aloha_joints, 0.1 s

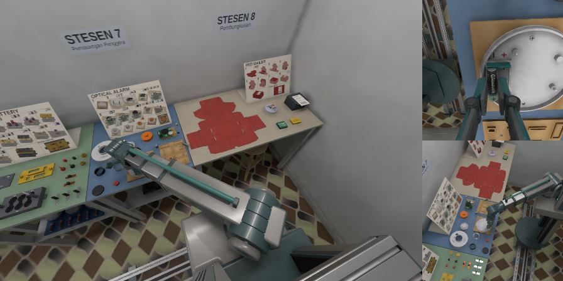R joints -41 84 79 69 -1 -86 -48, 503 393 52, 0 -3 -100, 100 0 0, 13. Torso joints 630. Base. Camera 24 144 830, 55 -21 -81, -35 -94 0
[-0.724, 1.471, 0.079, 0.069, -0.024, -1.495, -0.841, 0.13, 0.630, 0.000, 0.000, 0.000]

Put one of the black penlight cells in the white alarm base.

[-0.714, 1.453, 0.076, 0.066, -0.002, -1.451, -0.853, 0.06, 0.630, 0.000, 0.000, 0.000]
